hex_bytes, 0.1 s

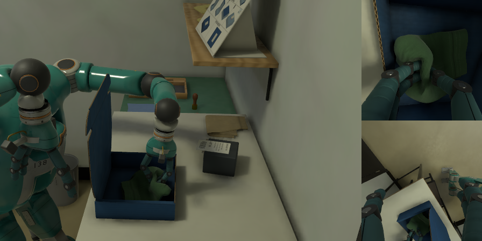R -275 503 731, 0 100 0, -90 0 44, 126, tips 0 -75 146, 12 74 147, -12 74 147. L -50 707 1055, -12 99 -1, -99 -12 0, 4, tips 0 15 146, 12 -5 148, -12 -5 147. Base. Camera 765, 2 43 90, 100 -4 0

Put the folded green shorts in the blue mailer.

8008008008008008000008008008008008008008008008007FC8157CF8187FF7FEFFF800800800800800800800800800800800800
